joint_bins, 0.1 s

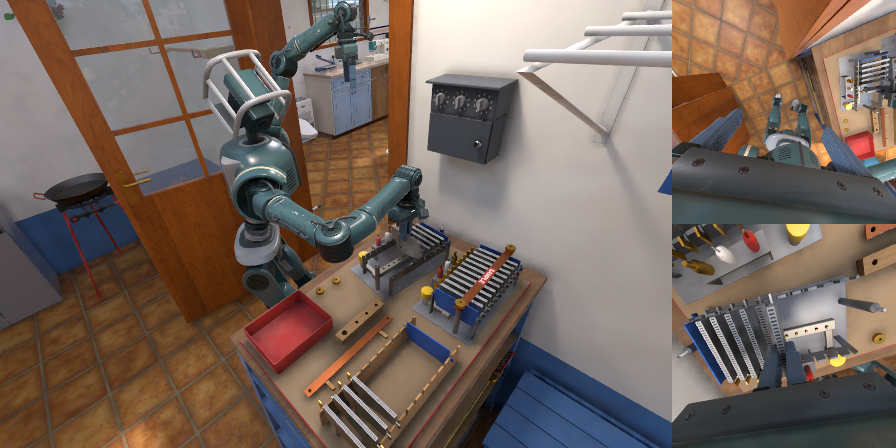R joints 84 57 -76 98 -92 100 -76, 473 -306 1054, 0 0 -100, -90 -44 0, 8. L joints 160 9 -135 55 -23 115 -148, 396 131 1448, 0 0 -100, 0 -100 0, 110. Torso joints 451. Base. Camera 193 -1086 1683, 7 82 -57, 99 -14 -9

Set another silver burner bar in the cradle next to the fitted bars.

124 128 127 128 125 124 127 0 128 128 128 128 128 128 128 255 128 128 128 128
